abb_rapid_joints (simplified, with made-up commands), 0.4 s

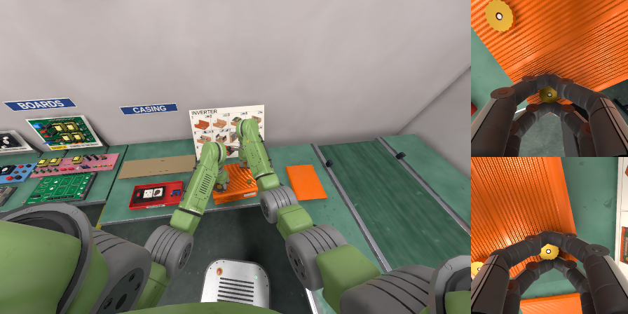R joints -23 36 13 57 131 133 150, 591 19 922, 0 0 -100, 100 6 0, 0, tips 19 -4 146, 18 3 144, -18 8 148, -18 -2 144. L joints -11 -32 87 48 133 130 -138, 451 128 921, 0 0 -100, -20 -98 0, 0, tips 19 3 145, 18 -5 147, -18 -2 145, -18 5 146. Torso joints 761. Base. Head 7 52. Camera 109 10 1601, 61 7 -79, 12 -99 0
T_ROB_R: MoveAbsJ [-23.0,35.6,13.3,56.9,130.7,133.4,150.0], v10, fine, tool0;
T_ROB_R: g_MoveTo 0.0;
T_ROB_R: Set_thumb [18.6,-4.5,145.9];
T_ROB_R: Set_index [18.4,2.8,144.2];
T_ROB_R: Set_middle [-18.4,7.8,147.8];
T_ROB_R: Set_ring [-18.4,-2.0,143.7];
T_ROB_L: MoveAbsJ [-10.8,-32.0,87.3,48.0,133.1,129.8,-137.6], v10, fine, tool0;
T_ROB_L: g_MoveTo 0.0;
T_ROB_L: Set_thumb [18.8,3.1,145.3];
T_ROB_L: Set_index [18.4,-4.6,146.6];
T_ROB_L: Set_middle [-18.4,-1.9,145.2];
T_ROB_L: Set_ring [-18.4,4.7,145.9];
Set_torso [761.3];
Set_base [0.0,0.0,0.0];
Set_head [6.8,51.7];

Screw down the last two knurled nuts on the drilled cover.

T_ROB_R: MoveAbsJ [-23.1,35.6,13.2,56.8,130.8,133.4,150.0], v10, fine, tool0;
T_ROB_R: g_MoveTo 20.0;
T_ROB_R: Set_thumb [18.6,-18.3,146.8];
T_ROB_R: Set_index [18.4,18.4,146.7];
T_ROB_R: Set_middle [-18.4,16.8,146.8];
T_ROB_R: Set_ring [-18.4,-17.0,146.7];
T_ROB_L: MoveAbsJ [-10.8,-31.9,87.3,48.0,133.1,129.8,-137.5], v10, fine, tool0;
T_ROB_L: g_MoveTo 19.4;
T_ROB_L: Set_thumb [18.7,17.4,146.5];
T_ROB_L: Set_index [18.4,-18.5,146.8];
T_ROB_L: Set_middle [-18.4,-18.1,146.6];
T_ROB_L: Set_ring [-18.4,18.1,147.2];
